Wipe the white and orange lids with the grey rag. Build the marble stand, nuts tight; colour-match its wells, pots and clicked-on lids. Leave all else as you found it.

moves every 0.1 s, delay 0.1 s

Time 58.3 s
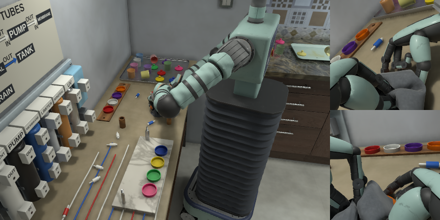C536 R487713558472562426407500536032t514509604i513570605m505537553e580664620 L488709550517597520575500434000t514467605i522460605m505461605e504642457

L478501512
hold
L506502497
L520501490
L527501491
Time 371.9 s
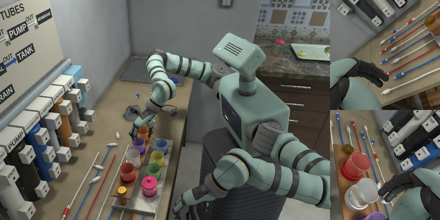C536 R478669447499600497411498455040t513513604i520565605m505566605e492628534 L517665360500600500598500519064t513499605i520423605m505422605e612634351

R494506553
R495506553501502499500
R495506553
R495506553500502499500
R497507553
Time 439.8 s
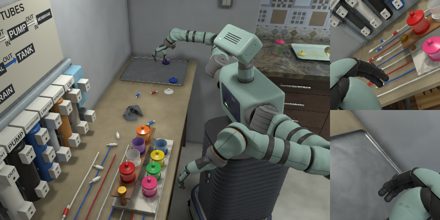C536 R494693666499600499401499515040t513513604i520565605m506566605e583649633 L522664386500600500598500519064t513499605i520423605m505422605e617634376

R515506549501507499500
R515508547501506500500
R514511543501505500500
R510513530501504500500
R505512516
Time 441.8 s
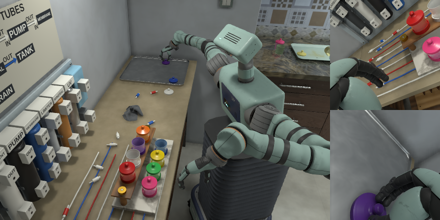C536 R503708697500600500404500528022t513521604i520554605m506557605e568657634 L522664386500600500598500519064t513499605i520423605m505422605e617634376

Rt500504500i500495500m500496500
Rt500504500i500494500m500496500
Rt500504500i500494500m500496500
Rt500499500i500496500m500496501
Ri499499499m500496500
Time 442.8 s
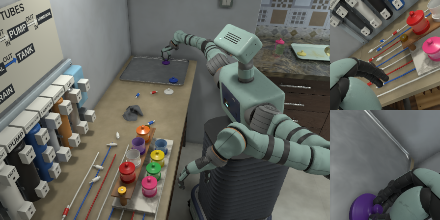C536 R503708697500600500404500528010t513523605i520547605m506545606e568657634 L522664386500600500598500519064t513499605i520423605m505422605e617634376

Ri499494498
Rt501512497
R501499499i498493497
R501499498t502512496m500496498
R502499498i498492497
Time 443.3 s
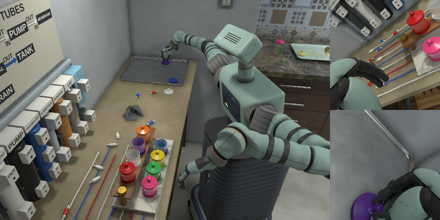C536 R503708697500600500404500528006t512526604i520546605m505544604e568657634 L522664386500600500598500519064t513499605i520423605m505422605e617634376

Rt502513496
hold
Rt502514496i498491497
R501498499t502515495
R501491499t502516495i498490496m500495497
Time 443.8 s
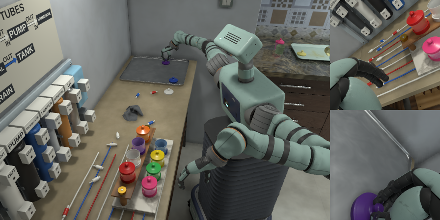C536 R503708697500600500404500528006t512527604i520546606m505544604e569657634 L522664386500600500598500519064t513499605i520423605m505422605e617634376

R500483497
R497478485500499500500
R493478471500497500500
R490482460500496500500
R489486454499496500500
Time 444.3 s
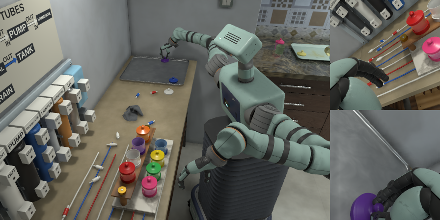C536 R501699688500600501403500525006t512527604i520546605m506544604e575653634 L522664386500600500598500519064t513499605i520423605m505422605e617634376

R488488451499495500500e516482497
R487489449499495500500e512475496
R487490448499495501500e508478496
R488491449499495501500e505486497
R489491449499495500500
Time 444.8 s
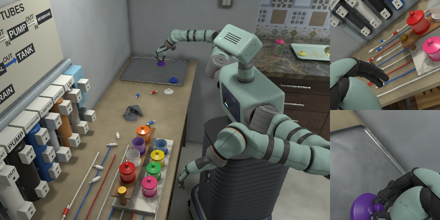C536 R494694661500600501401500517006t512527604i520546605m506544604e584642632 L522665386500600500598500519064t513499605i520423605m505422605e617634376

R489490449499494500500
R489490449499494500500
R489490449499495500500t504516495i497490496m499495498e494494500
R490490449499495500500e492496501
R490490449499495500500e489494501
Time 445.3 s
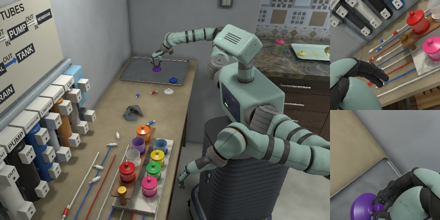C536 R487689633500600501400500507006t512527604i520546606m506544604e584637631 L522664385500600500598500519064t513499605i520423605m505422605e617634376

R491490449499495501500e485494501
R491490450499495501500e483495501
R492490450499495500500e479495501
R492490449499495500500e475496501
R492490449499495500500e471497501
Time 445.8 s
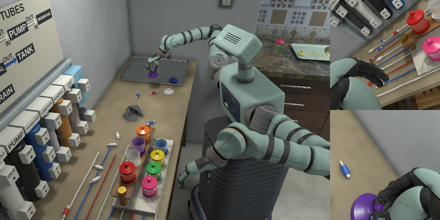C536 R482684604500600500400500498006t513527604i520546606m506544605e575633632 L522664385500600500598500519064t513499605i520423605m505422605e617634376

R493490449500495500500
R494490450500495500500
R494491450499495500500
R494490449499495500500t502515495i498488495m499496498
R494490449499495500500
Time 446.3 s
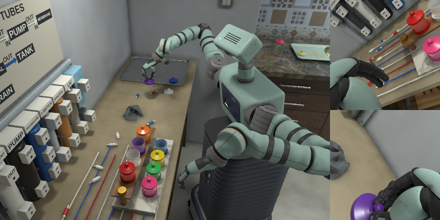C536 R478679576501600500401501489006t513527604i520546606m506544605e557631631 L522664385500600500598500519064t513499605i520423605m505422605e617634376

R494490450499495501500
R495491450499495501500
R496490449500496500500
R497490449500496500500e456495473
R497491449499495500500e460493469
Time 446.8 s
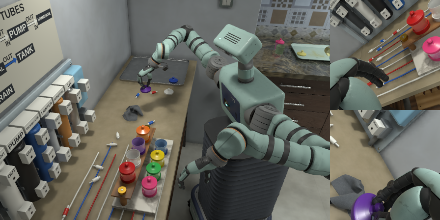C536 R474675547501600500402501481004t511528604i521545605m505544604e532631621 L522664385500600500598500519064t513499605i520423605m505422605e617634376

R497490449499495500500t505515495
R497490449499495501500
R498490450499495501500
R498490450500495500500i496488494
R499490450500495500500
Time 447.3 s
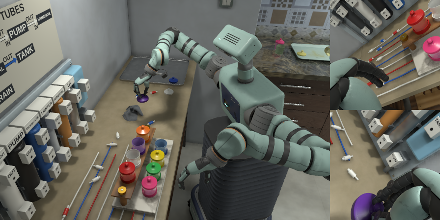C536 R472670519501600500404500471004t511528604i521545605m505544604e512627602 L522664385500600500598500519064t513499605i520423605m505422605e617634376

R499491450499495501500
R499491450499495501500
R500490450499495501500t506515495i495488494m500497499
R500490450499496501500
R500490450499496500500
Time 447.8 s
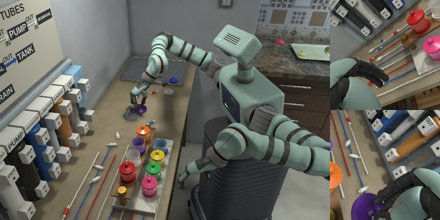C536 R472665490500600500407500463005t512528604i520546605m505544604e501624576 L522665385500600500598500519064t513499605i520423605m505422605e617634376

R500491450499495500500t505515495i498487495m500499499
R500494451499495501500
R500497451499495501500t501515495i499486494m501501500
R500506454498495501500
R501515460498496501500
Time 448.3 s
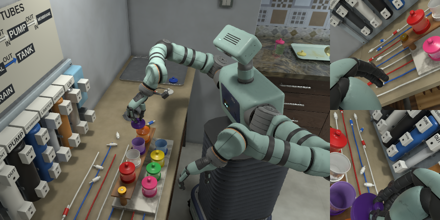C536 R472663461501600500411501455005t514528604i520547606m505544604e499624549 L522665385500600500598500519064t513499605i520423605m505422605e617634376

R500519476
R499518491i496486494m500497499
R500511499499499500500
hold
hold
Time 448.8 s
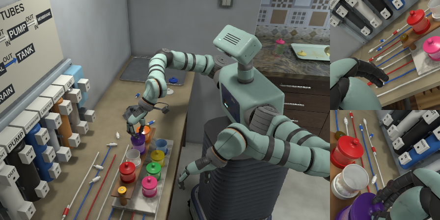C536 R472672451501600499412500452004t512528604i522545605m506544605e499630538 L522665385500600500598500519064t513499605i520423605m505422605e617634376

hold
Rt506514495
hold
R500498503
R500498504t505510497i496491496m499499499
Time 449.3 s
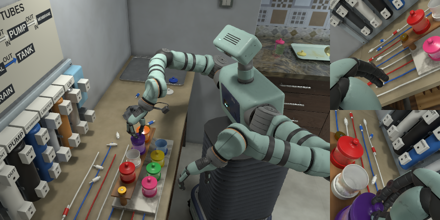C536 R472672451500600499412500452004t512528604i522545605m506544605e499630538 L522665385500600500598500519064t513499605i520423605m505422605e617634376

hold
hold
Ri496491496m500499500
hold
R501499501499500501500
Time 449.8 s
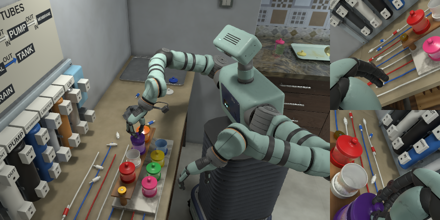C536 R471672452500600499412500452005t513527604i521546606m505544605e499630539 L522665385500600500598500519064t513499605i520423605m505422605e617634376

R502499502497500502500
R502500503496500502500
R502504503
R501507502499500500500
R501506501
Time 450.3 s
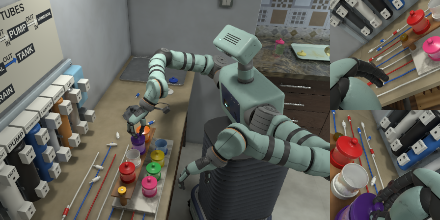C536 R472674452498600495412496452005t513527604i520547606m505544605e498631541 L522664385500600500598500519064t513499605i520423605m505422605e617634376

R501505501
R501504501
R501503502
R501504502
R500505501
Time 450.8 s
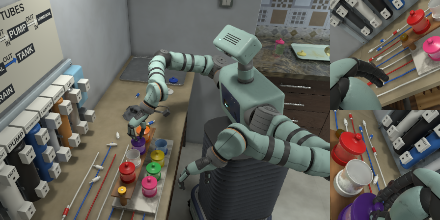C536 R472677452498600495412496452005t514527604i520547606m505544605e498633541 L522665385500600500598500519064t513499605i520423605m505422605e617634376

R501506501t503511497i497489496
R501510501t503512496i497489495m500499499
R500513501t503514496i497488495m500498499
R500514501t501516494i498491496m500495497
hold
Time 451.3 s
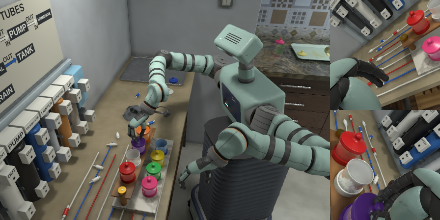C536 R472677452497600494412495452005t513528604i520547606m505544604e497634541 L523664385499600500598500519064t513499605i520423605m505422605e617634376

R500511501t501516495
R500505501
R500500501
R500499501
hold
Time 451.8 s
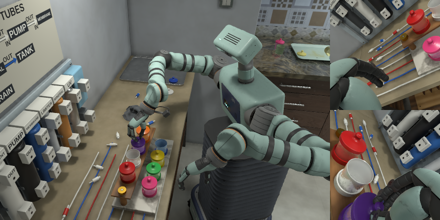C536 R472677452498600495412496452005t513528604i521547605m506544604e497634541 L522665385500600500598500519064t513499605i520423605m505422605e616634376

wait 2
Rt501509497i498494498m499496498
Rt500501500i500499500m500499500
Rt500499500i500501500m500501500
Rt500498500i500501500m501502500
Rt500498500i500502500m500503500
Rt500497500i500502500m500503500
Rt500493500i500509499m500511500
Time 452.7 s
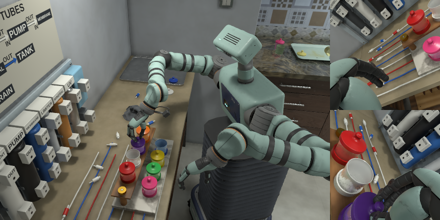C536 R472677452498600495412496452009t513526604i521549606m506546604e497634541 L522664385500600500598500519064t513499605i520423605m505422605e617634376

Rt500488500i499516499m500519501
Rt500488500i499516499m500524500
Rt500493500i499509500m500513500
Rm500503500
hold
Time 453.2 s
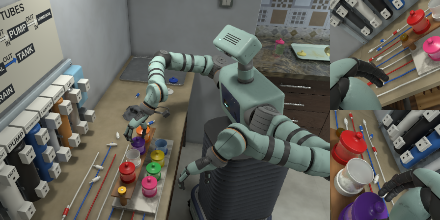C536 R472678452498600495412496452041t513514604i520566605m506568604e497634541 L522665385500600500598500519064t513499605i520423605m505422605e617634376

hold
hold
R501495501
R501486501
R501477504
R502471511500499500500e503485510
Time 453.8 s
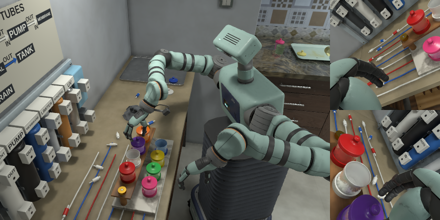C536 R472674452498600495412496452040t512513604i520566605m506566605e498633541 L522665385500600500598500519064t513499605i520423605m505422605e617634376

R503472521500497500500e501485520
R504481534500495500500
R505492544501493500500
R505501549501492500500
R505508551501492500500
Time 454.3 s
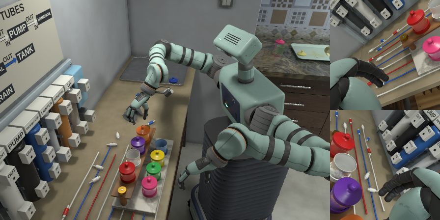C536 R473665468498600495417496444040t512513604i520566605m506566605e498627556 L522665385500600500598500519064t513499605i520423605m505422605e617634376

R506511551501493500500
R507512551501493499500
R507512551501492499500
R507513552501492500500
R508513552502492500500
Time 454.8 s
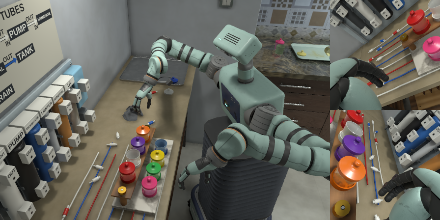C536 R476671496498600496426496433040t512513604i520566605m506566605e500633585 L522665385500600500598500519064t513499605i520423605m505422605e617634376

R509512552502492499500
R509512552501492499500
R510513551501492500500
R511513551501492500500
R511512551501492499500
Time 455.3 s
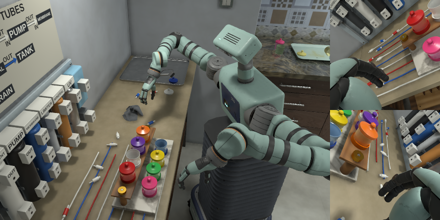C536 R481679524498600497437496422040t512513604i520566605m506566605e517637612 L522664385500600500598500519064t513499605i520423605m505422605e617634376

R512512551501492499500
R513513550501492499500
R514513550501493499500
R515512550501493500500
R516512549501492500500
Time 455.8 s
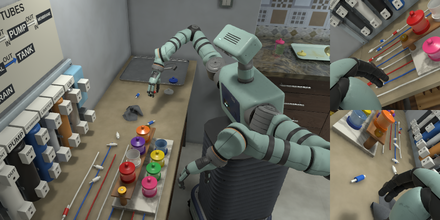C536 R488686551499600498449498414040t512513604i520566605m506566605e543633627 L522664385500600500598500519064t513499605i520423605m505422605e617634376

R517512549501492499500
R518512548502492499500e534495504
R520512548502492500500
R522512547501493499500
R523512546501493499500
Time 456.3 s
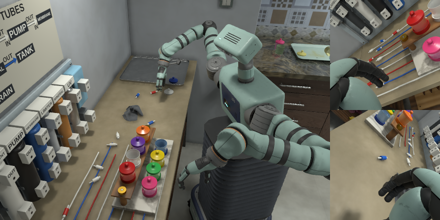C536 R497693578499600499462499407040t512513604i520566605m506566605e565627630 L522664385500600500598500519064t513499605i520423605m505422605e617634376

R522515543501493499500
R519517536501494499500
R513517523501496499500
R506514512
R503507504
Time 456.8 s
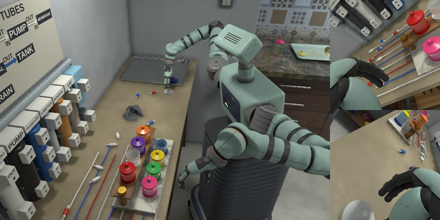C536 R506702596500600499471499404040t512513604i520566605m506566605e575627630 L522664386500600500598500519064t513499605i520423605m505422605e617634376

hold
hold
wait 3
R501499499
hold
hold
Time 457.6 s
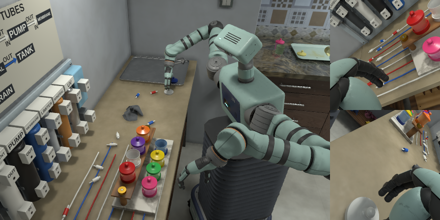C536 R507703596500600500471500404040t512513604i520566605m506566605e575628630 L522664385500600500598500519064t513499605i520423605m505422605e617634376

R501502500t500503500i500498500m500499500
R501506499t500506500i500495500m500496500
R501509499
R501509500t500505500i500495500m500496500
R501507501t500504500i500495500m500496500
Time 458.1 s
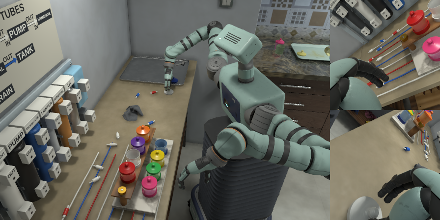C536 R507706596500600500471500404033t513517604i520562605m506563605e574628630 L522664385500600500598500519064t513499605i520423605m505422605e617634376

R501505500t500504500m500496500
Rt500504500i500495500m500496500
Rt500504500i500495500m500496500
Rt500504500i500495500m500496500
Rt500504500i500495500m500496500
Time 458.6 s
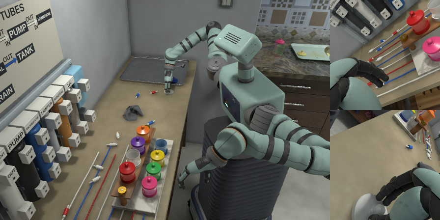C536 R507709596500600500471500404021t513523605i520555605m505558605e572628630 L522664385500600500598500519064t513499605i520423605m505422605e617634376

Rt500504500i500495500m500496500
Rt500504500i500495500m500496500
Rt500505500i500495500m500496500
Rt500500499i500494500m500496501
Rt500499500i500494500m500496501
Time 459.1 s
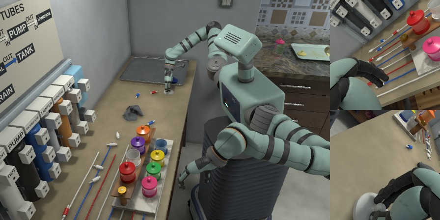C536 R507709596500600500471500404011t513527605i520549606m505552605e572628630 L522664385500600500598500519064t513499605i520423605m505422605e617634376

Ri500494499m500495500
Ri499499499m500494500
Rm500494499
R501498501t500505499i499498499m500499499
R501492501t501512497i499494499m499497498
